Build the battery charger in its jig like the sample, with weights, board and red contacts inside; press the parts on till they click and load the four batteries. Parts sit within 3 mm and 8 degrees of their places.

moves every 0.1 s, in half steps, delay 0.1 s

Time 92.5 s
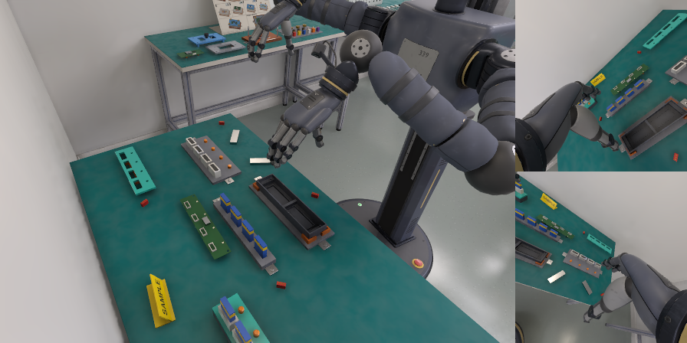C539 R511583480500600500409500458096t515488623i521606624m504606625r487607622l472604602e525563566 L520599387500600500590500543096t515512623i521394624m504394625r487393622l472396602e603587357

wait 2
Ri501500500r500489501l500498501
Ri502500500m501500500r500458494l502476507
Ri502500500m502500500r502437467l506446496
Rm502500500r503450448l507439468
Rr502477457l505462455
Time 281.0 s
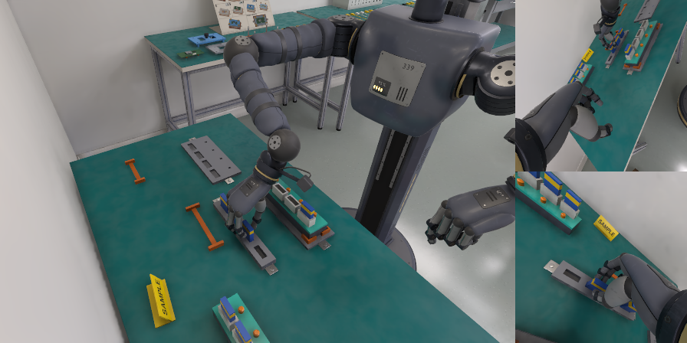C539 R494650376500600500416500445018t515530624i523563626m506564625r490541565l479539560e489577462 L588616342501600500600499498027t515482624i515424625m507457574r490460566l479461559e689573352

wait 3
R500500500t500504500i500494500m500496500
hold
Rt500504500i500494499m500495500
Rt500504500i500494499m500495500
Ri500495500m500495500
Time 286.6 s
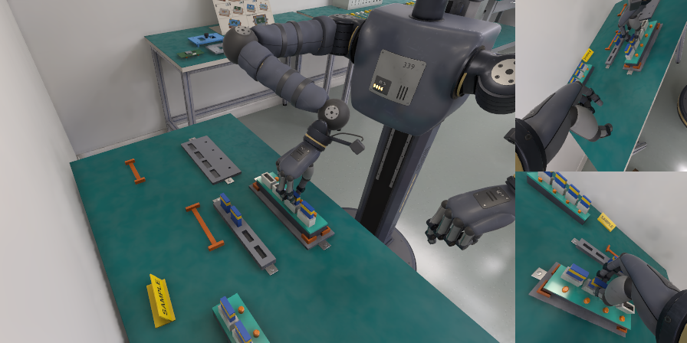C539 R523641395498600497416496446006t515536624i524557626m506557625r490543556l478542551e488571463 L588616342501600500600499498027t515482624i515424625m507457574r490460566l479461559e689572352

R500494500t500498500i500503500m500503500
R502468501t500497499i500504499m500504499e498476506
R499444502i500504500m500504500e501460508
R486452498t500498500i500504500m500503500r500499502l500499501
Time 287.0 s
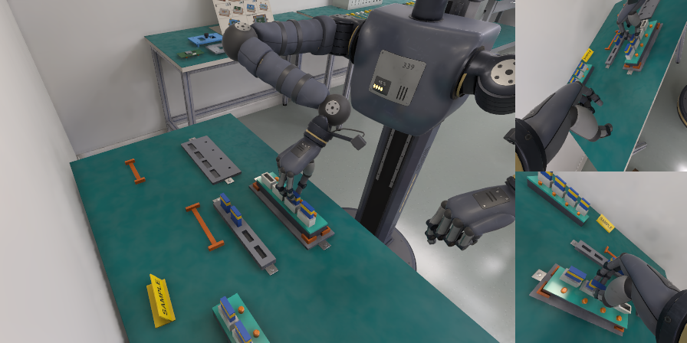C539 R523636395498600497416496446013t515532624i524560625m506561625r490543556l478542551e488569463 L588617342502600500600498498027t515482624i515424625m507457574r490460566l479461559e689572352

R468474494m500502500r500499504l500499504
R441486487501500498500t500499501l500499503
R416496482503500497500i500501500m500501500r500499506l501499505
R402512481503498497500t500499500l501499504e485508537
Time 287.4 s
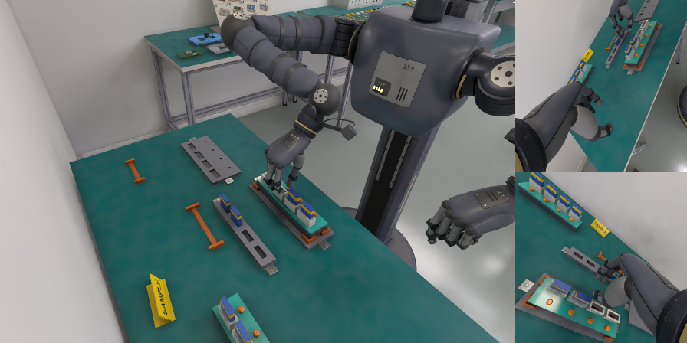C539 R514631393499600498416497446018t515531624i524563625m506563625r490542560l478540554e487565468 L588616342501600500600499498027t515482624i515424625m507457574r490460566l479461559e689573352

R397526480r500499505l501499504e488510529
R405532483r500500502
R421534486502500501500r500500502
R446534489503500500500l500500501
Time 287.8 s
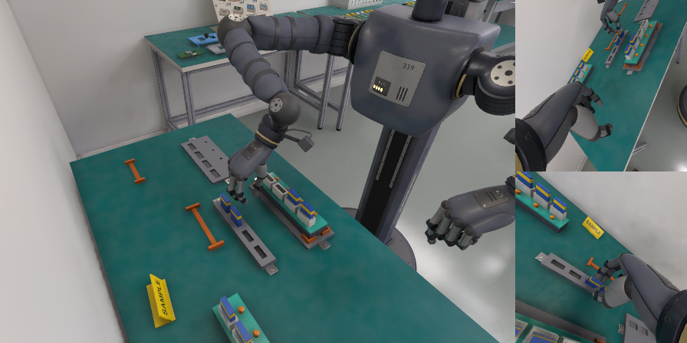C539 R493636389500600499416499445019t515530624i524564625m506564625r490541565l479539559e484567475 L588617342502600500600498498027t515482624i515424625m507457574r490460566l479461559e689573352

R467534493
R486544498
R497552500
R500542500
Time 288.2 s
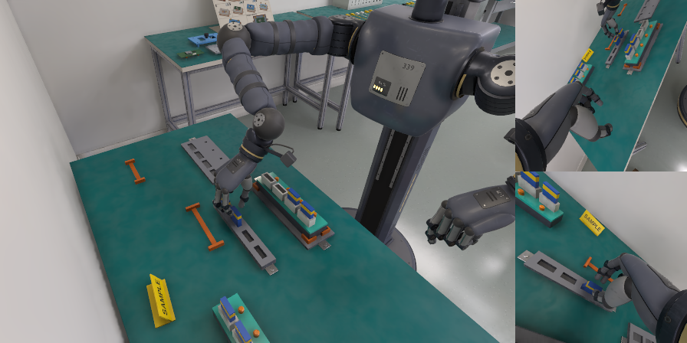C539 R487645387500600501417501445019t515530624i524564625m506564625r490541566l478539560e483573476 L588616342501600500600499498027t515482624i515424625m507457574r490460566l479461559e689573352

R501524498e501508496
R501510498
hold
hold
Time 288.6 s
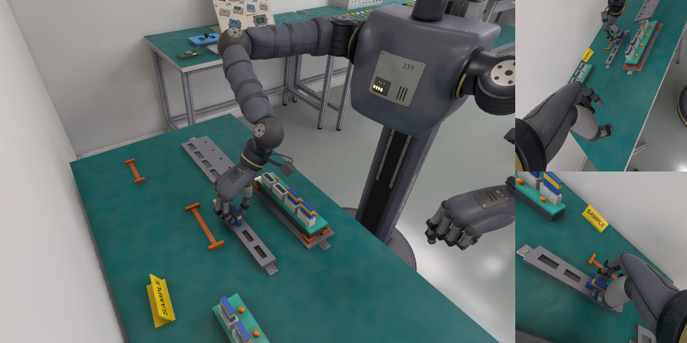C539 R487650387500600500416500445019t515530624i524564625m506564625r490541566l478539560e484576474 L588616342501600500600499498027t515482624i515424625m507457574r490460566l479461559e689572352

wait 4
Rt500504500i500495500m500496500
hold
Ri500495500m500496500
Rt500503500i500495500m500496500
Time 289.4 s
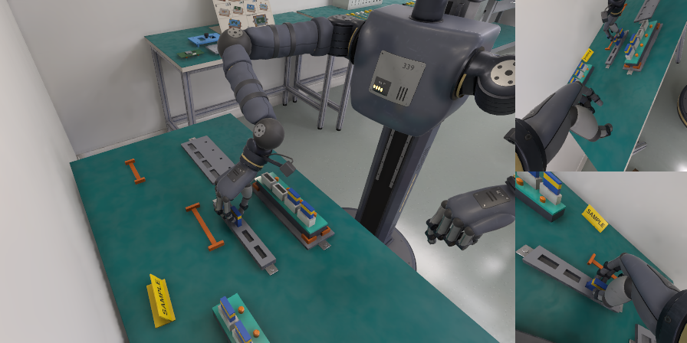C539 R486650387500600500416500445012t515533624i524560625m506560625r490541566l478539560e484576474 L588616342501600500600499498027t515482624i515424625m507457574r490460566l479461559e689572352

Rt500503500i500495500m500496500
Rt500499500m500496500
Rt500501500i500498499m500499500
Rt501511497i499495498m500497498r500500499l501500499
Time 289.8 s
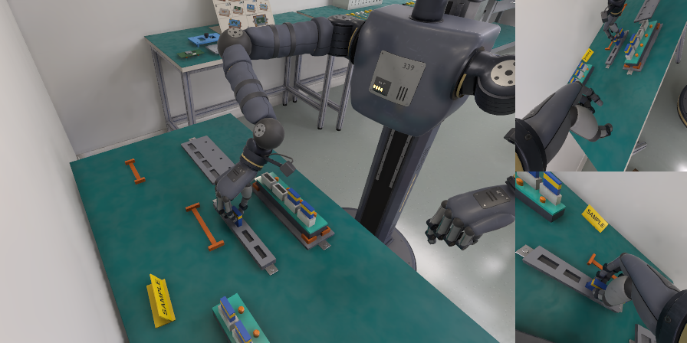C539 R486650387500600500416500445009t515532625i524556626m506557625r490541566l478539560e484576474 L588616342501600500600499498027t515482624i515424625m507457574r490460566l479461559e689572352

Rt502522492i498491496m499493496r500500497l501500497
Rt503526489i497488495m499490494
R502490501r500500497l501500497
R502474501i497487495m499488495r500500497l501500497
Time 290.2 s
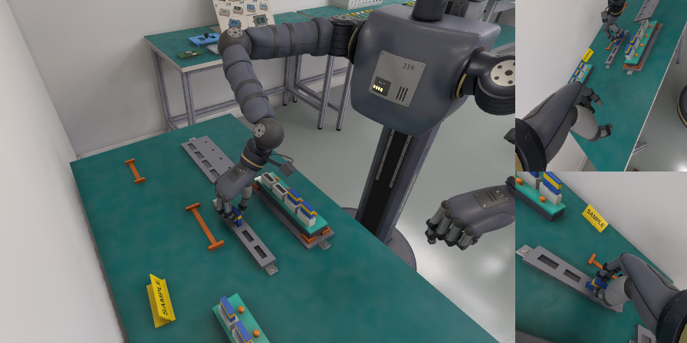C539 R486650387500600500416500445005t515536624i524556625m506557625r490541563l479539557e484576474 L588616342502600500600498498027t515482624i515424625m507457574r490460566l479461559e689572352

R505464504t503523491
R517462511r500500497l500500498
R536462522499500502500l500500498
R557462535m500489494r500501497l500501498e496474517
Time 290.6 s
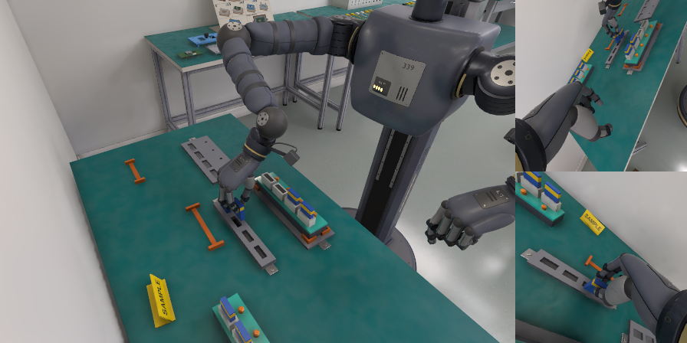C539 R489642389500600500416500445005t515536624i524556626m505556625r490540560l479539554e483573476 L588616342502600500600498498027t515482624i515424625m507457574r490460566l479461559e689572352

R572464547499500502500e498472514
R581464552e499472510
R580468551500500503500r500501498l500501499e500478503
R572472545e504482493
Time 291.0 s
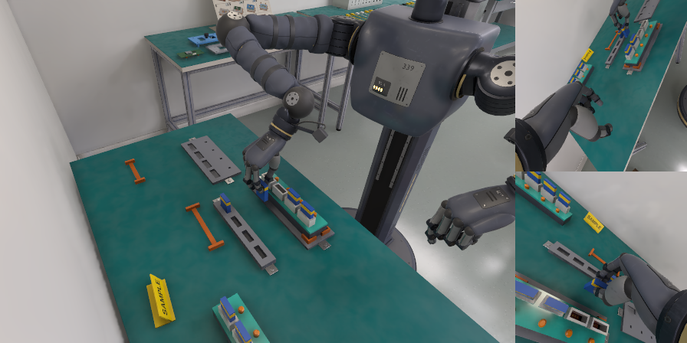C539 R505634399498600498416498445005t515535624i524555626m506556625r490541558l479540552e483567479 L588616342501600500600499498027t515482624i515424625m507457574r490460566l479461559e689573352

R556484533
R535504521500500500500
R518514513r499501499l500501499
R508508506
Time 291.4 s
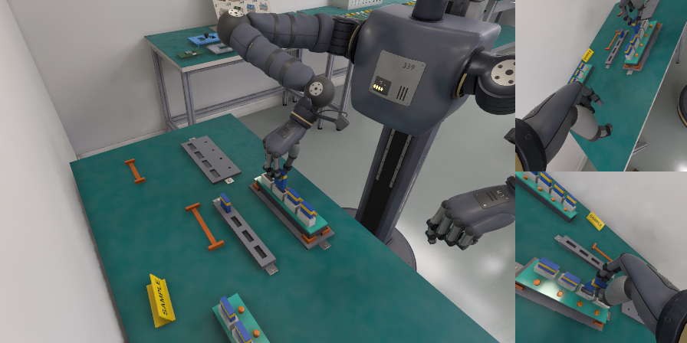C539 R515633406497600498417496445005t515535624i524555626m506556625r490542556l478541551e483565478 L588616342501600500600499498027t515482624i515424625m507457574r490460566l479461559e689572352

hold
hold
R501500498
hold
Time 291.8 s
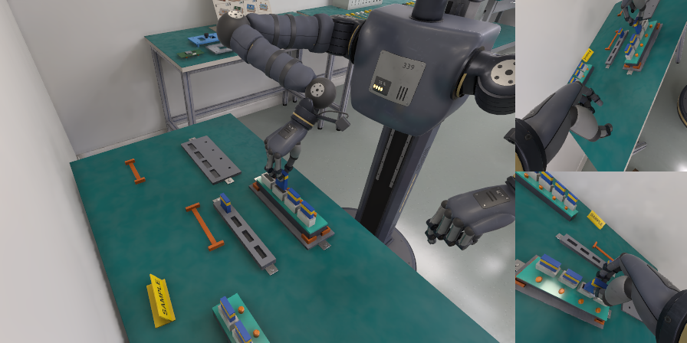C539 R516633406497600498416496445005t515535624i524555626m506556625r489543556l478542551e483566477 L588616342501600500600499498027t515482624i515424625m507457574r490460566l479461559e689572352

hold
hold
R499500502499502502500
R498502499497504503500
R500504500497504503500
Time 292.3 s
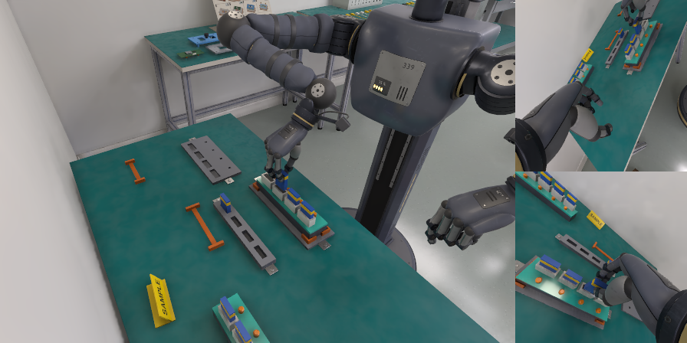C539 R516634406496600497416496446005t515535624i524555626m506556625r489543556l478542551e483566477 L588616342501600500600499498027t515482624i515424625m507457574r490460566l479461559e689572352

R500506500499504502500
R500506500
R500508500
R500508500
